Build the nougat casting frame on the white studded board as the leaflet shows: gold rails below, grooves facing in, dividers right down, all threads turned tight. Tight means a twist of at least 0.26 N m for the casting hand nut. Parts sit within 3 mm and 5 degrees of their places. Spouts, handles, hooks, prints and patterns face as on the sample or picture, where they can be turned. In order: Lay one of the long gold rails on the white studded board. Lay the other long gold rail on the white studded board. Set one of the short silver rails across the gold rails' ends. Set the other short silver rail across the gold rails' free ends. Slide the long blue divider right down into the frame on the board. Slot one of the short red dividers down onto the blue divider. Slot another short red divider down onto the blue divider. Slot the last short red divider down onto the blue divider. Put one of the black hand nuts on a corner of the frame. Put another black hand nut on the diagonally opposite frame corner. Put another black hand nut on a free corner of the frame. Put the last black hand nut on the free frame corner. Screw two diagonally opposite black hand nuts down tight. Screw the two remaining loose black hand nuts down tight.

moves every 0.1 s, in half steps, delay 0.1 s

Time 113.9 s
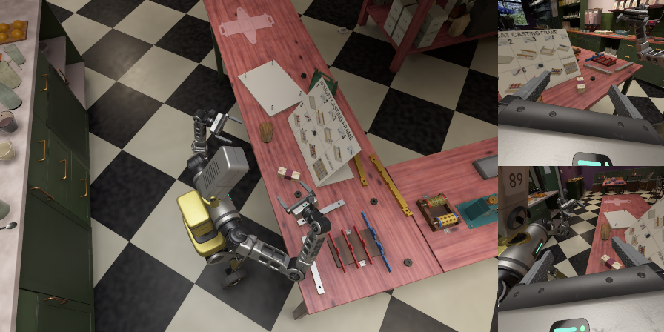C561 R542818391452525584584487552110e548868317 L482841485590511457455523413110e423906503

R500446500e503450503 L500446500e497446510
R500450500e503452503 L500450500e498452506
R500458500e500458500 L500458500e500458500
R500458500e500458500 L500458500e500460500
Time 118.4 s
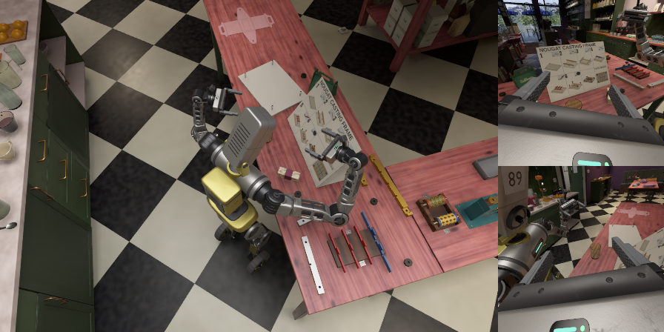C561 R571799442430525567566487574110e598849373 L488822516598511484482523404110e426887516

B506500505
B505500504
B504500503
B503500503
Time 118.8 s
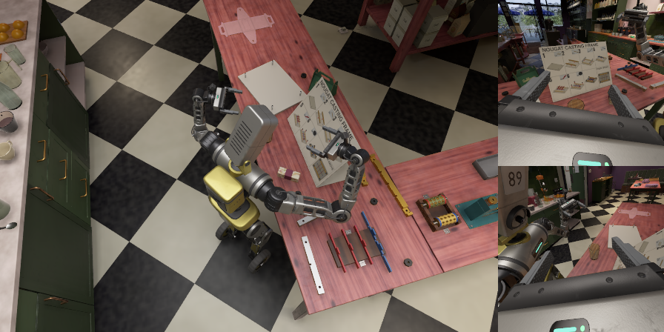C561 R572799445429525566565487575110e601849376 L488822518598511485483523404110e426887517

hold
hold
hold
hold
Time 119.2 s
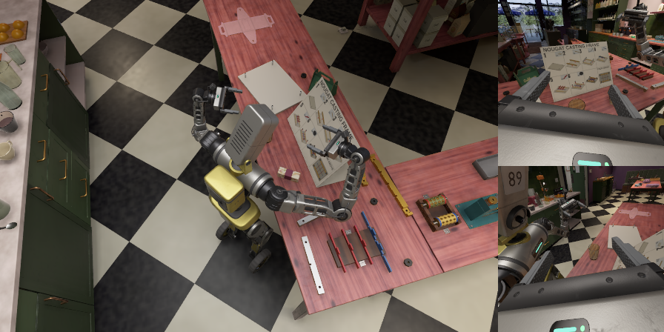C561 R573799446429525566565487575110e601849377 L488822518598511486483523404110e426887517

hold
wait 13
R508502513498498499491
R522504529498496499471
R538506547497496498500
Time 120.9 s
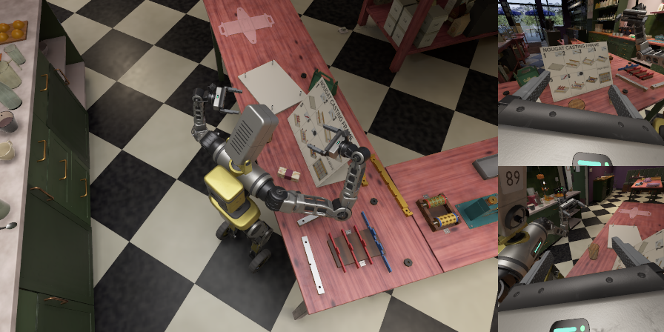C561 R575799449428526565564487576081e602848380 L488822518598511486483523404110e426887517

R553510562494498494483
R567512569493502493500
R579516569491510492490
R590522563489518491500
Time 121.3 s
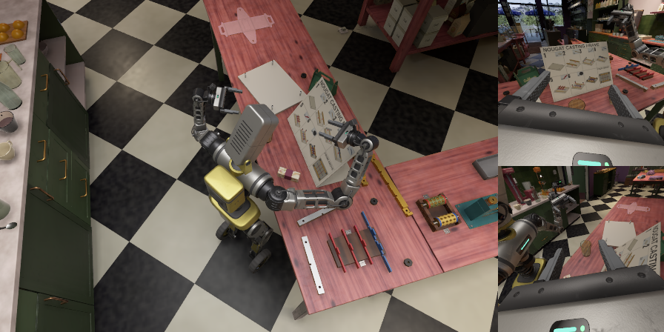C561 R589802463430532564564488576054e603842392 L488822518598511486483523404110e426887517

R596524554491526489500
R595524541491532489500
R590524531489536491500
R588524523489536491500
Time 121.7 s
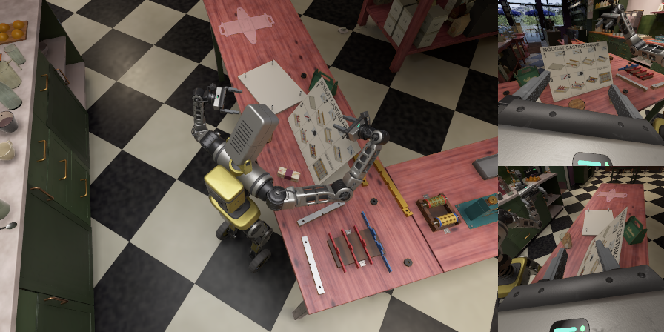C561 R608807472448542574578489562054e602836396 L488822518598511486483523404110e426887517

R586522519489538491497
R584522518488538492497
R584522518487536494500
R582522518488536497500
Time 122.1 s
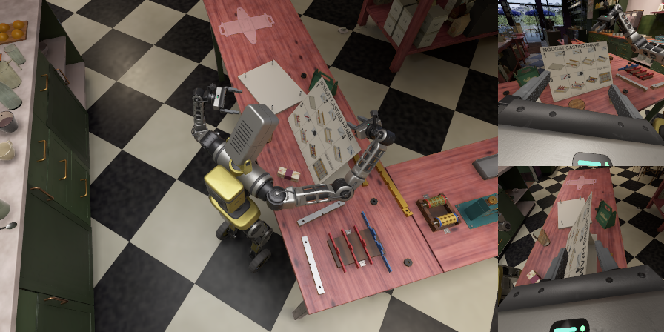C561 R627812476471551581591489540051e602832396 L488822518598511486483523404110e426887517

R580522517488536497500
R581522515488536497500
R581524515487536498500
R581532515486536500500
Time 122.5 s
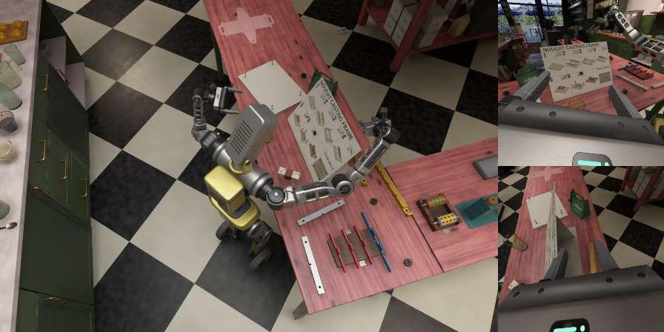C561 R644817479493560580598490516051e601826400 L488822518598511486483523404110e426887517

R579542514487534501500
R569564512489530502500
R557584509492526504500
R537600506496516507500
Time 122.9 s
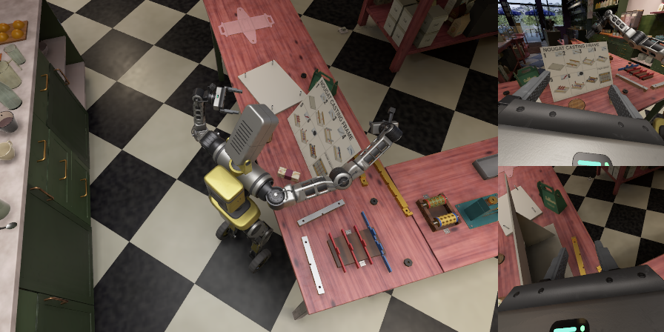C561 R659830482509566574600493495051e600826406 L488822518598511486483523404110e426887517

R518606502
R498606499502498504500
R486606496502494504500
R479604496505490503500
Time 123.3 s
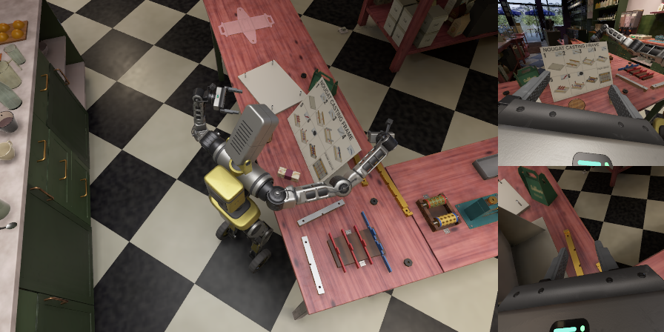C561 R660853482507567574600496494051e602841400 L488822518598511486483523404110e426887517

R474604495505486503500
R473604494505486503500
R473600494507486504500
R474592495505488503500
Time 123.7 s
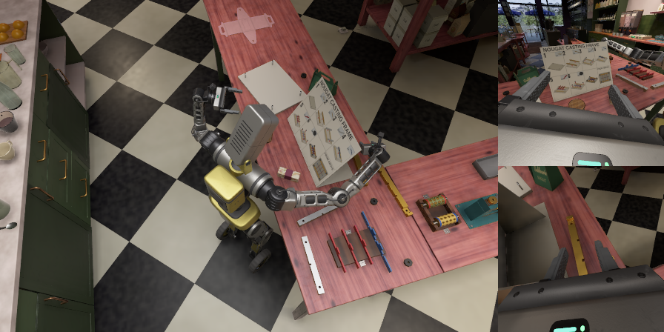C561 R654876481498563577600498504051e600854393 L488822518598511486483523404110e426887517

R479580496503490502500
R485558497503492502500
R489536498
R496516499
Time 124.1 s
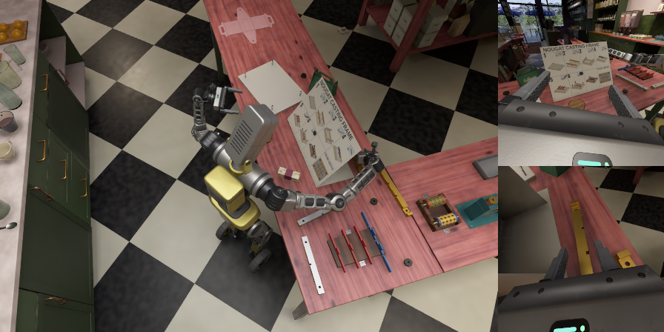C561 R651889480492562578600500510051e599861392 L488822518598511486483523404110e426887517

R497506501500498500500
hold
hold
hold
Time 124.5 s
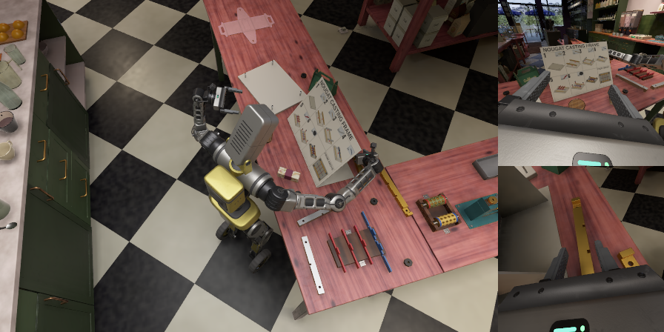C561 R650890480492561578599500511051e599861392 L488822518598511486483523404110e426887517

R499510504
R499522512
R498538518
R497546519
R496548517
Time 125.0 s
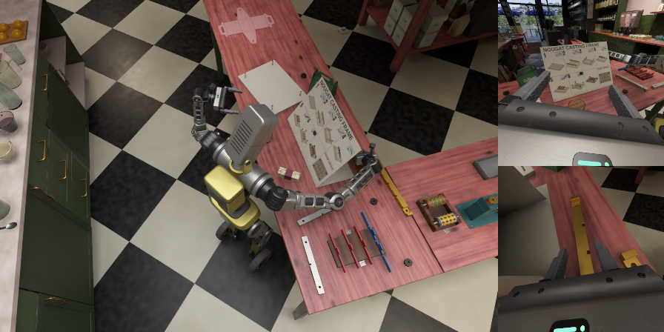C561 R650895483491562578599500511051e597863396 L488822518598511486483523404110e426887517

R499544512500498500500
R501534506
R501522503500500500500
R501510498
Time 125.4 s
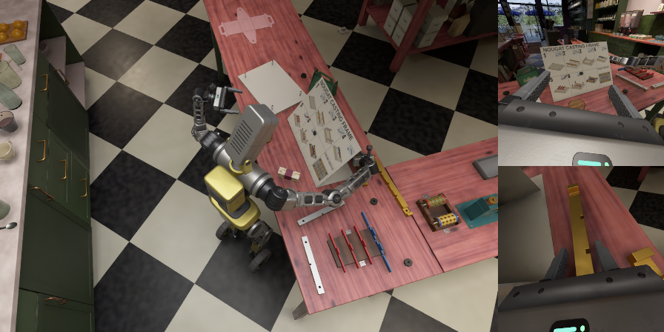C561 R650904485491561578599500512051e596865400 L488822518598511486483523404110e426887517

hold
R500500500
R500500500500500500460
R500502500500500500460
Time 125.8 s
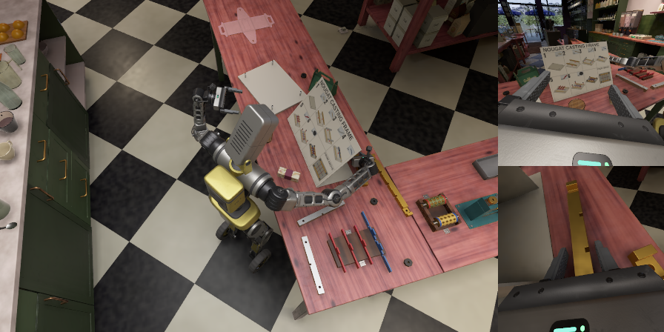C561 R650905485491561578599500511051e596865400 L488822518598511486483523404110e426887517

R500500500500500500461
hold
hold
hold
R500484500
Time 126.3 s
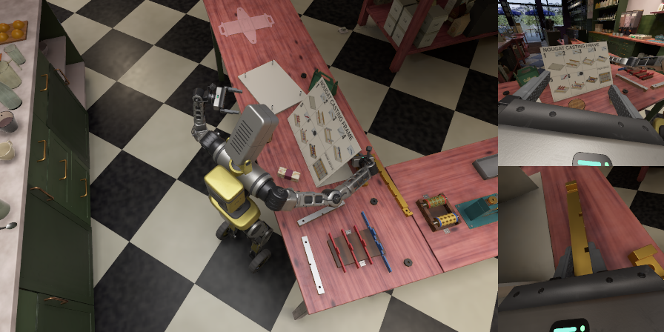C561 R650905485491561578599500511028e596865400 L488822518598511486483523404110e426887517

R500464500
R502430501
R502406497
R503392495500500500500
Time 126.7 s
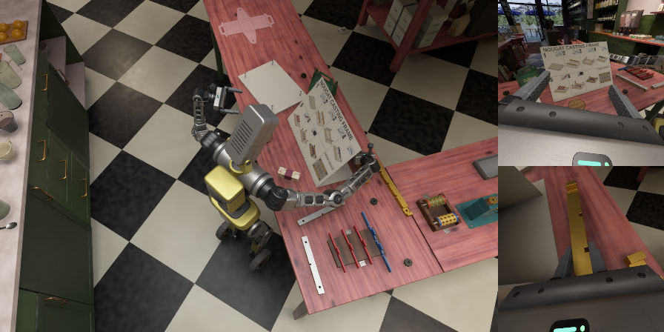C561 R650893485491562578599500511028e598861397 L488822518598511486483523404110e426887517

R507388490
R511388488498500499500
R513390484498500499500
R513390484497500501500
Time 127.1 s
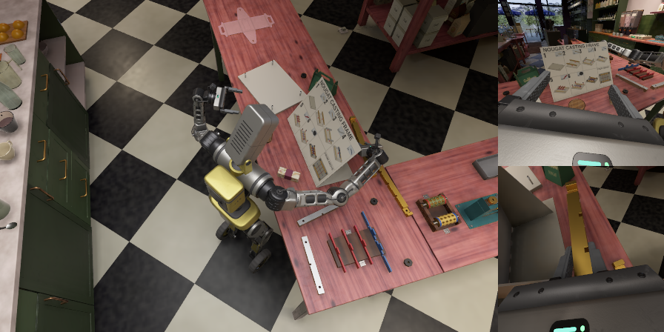C561 R652869482491564577599500511028e601850397 L488822518598511486483523404110e426887517

R514390483497500501500
R513390484498500499500
R511390483498500499500
R503388481498500499500
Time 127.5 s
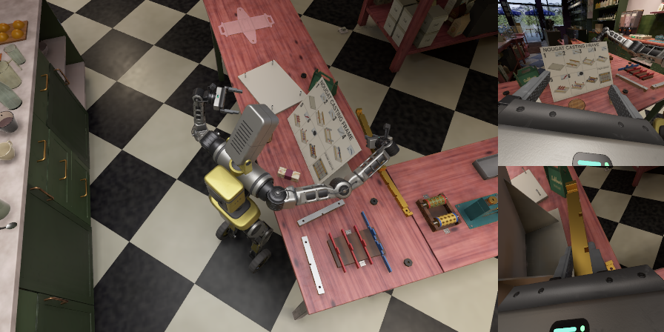C561 R655847478491566575599501511028e601834402 L488822518598511486483523404110e426887517

R494388479498500499500
R476394479498500499500
R458402477
R440422475e508514452
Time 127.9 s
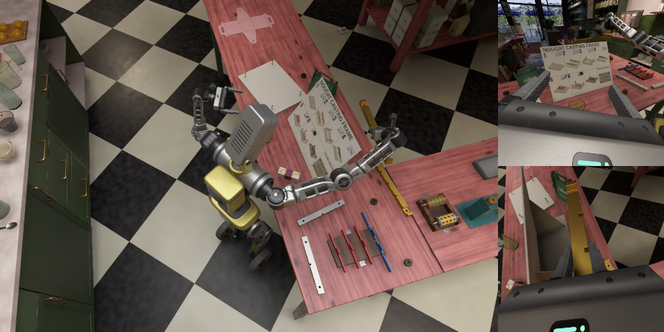C561 R650824474492567574599500511028e600822402 L488822518598511486483523404110e426887517

R423438475504500501500
R410458476504502501500
R397474477506500502500
R391488480506498502500
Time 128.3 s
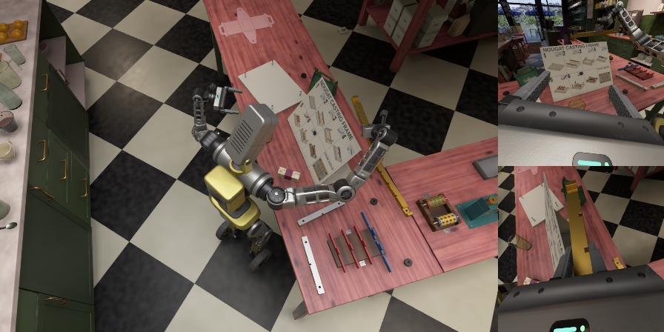C561 R632815469493565576600500510028e603830389 L488822518598511486483523404110e426887516

R390496482506498502500
R390500482506500502500
R390502482506500502500
R390500482506500502500
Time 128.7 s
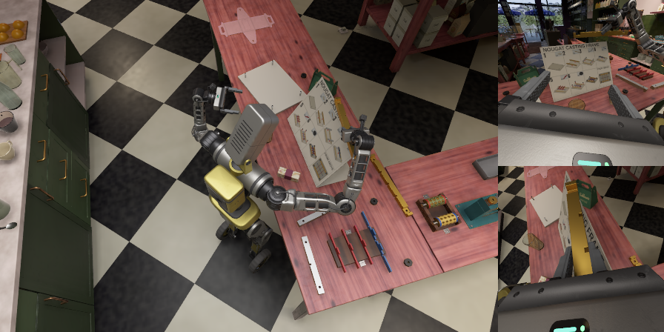C561 R608815465493562578600499509028e602836377 L488822518598511486483523404110e426887516

R391500483506500502500
R391500483
R391500483506498502500
R390498482508498503500
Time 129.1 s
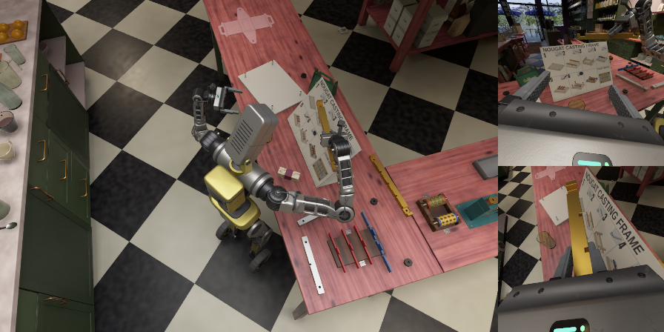C561 R585815461494559580600499508028e601837371 L488822518598511486483523404110e426887516

R390498482506500502500
R391498483506500502500
R393498484506500502500
R400498484506500502500
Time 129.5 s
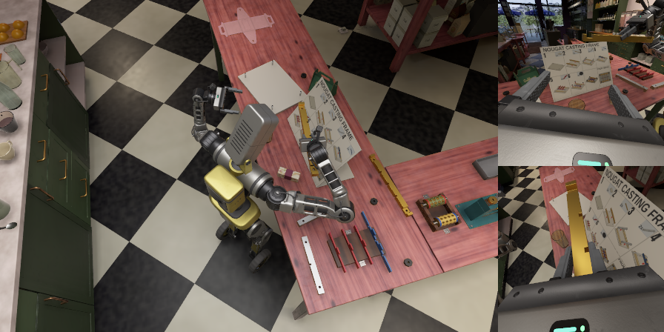C561 R562816457494556583600500507028e601833372 L488822518598511486483523404110e426887516

R409498485506498502500
R432498491
R456496495
R477496499502500501500
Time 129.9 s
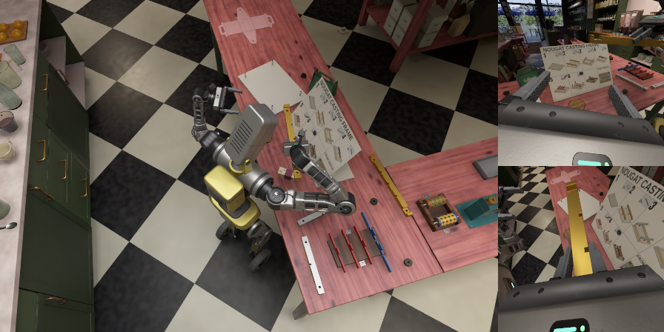C561 R547816455494554584600500508028e602827378 L488822518598511486483523404110e426887516

hold
R498496499
hold
R500496500
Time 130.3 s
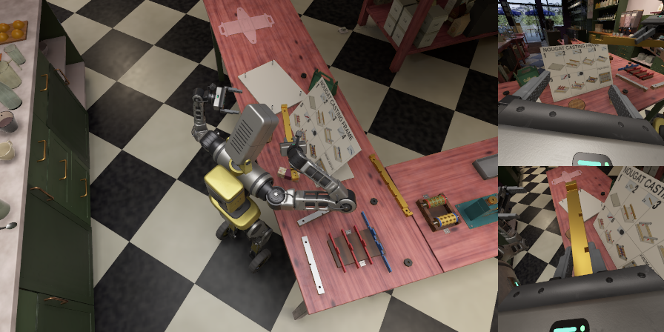C561 R546816455494553584600500508028e602826379 L488822518598511486483523404110e426887516

B496500507
B489500520
B480499537
R494496498 L494498498 B472499551
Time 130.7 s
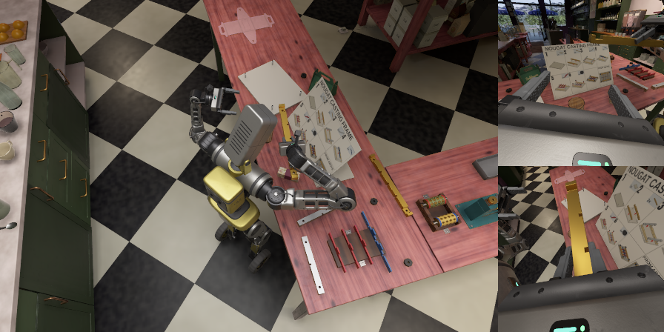C561 R541816456489554584599500513028e601826383 L480822515599511491489523403110e418887510

B466498562
L496500499 B462498568
B462498569
B464498565
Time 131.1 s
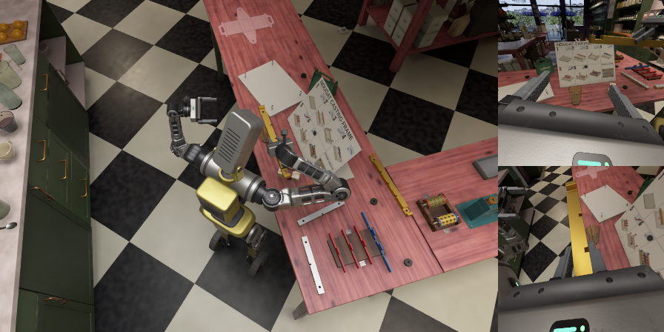C561 R522816455473553580595500532028e595826395 L450822501599511511508523403110e391887484

B469498557
B476498545
B484499529
L504500502 B493500513
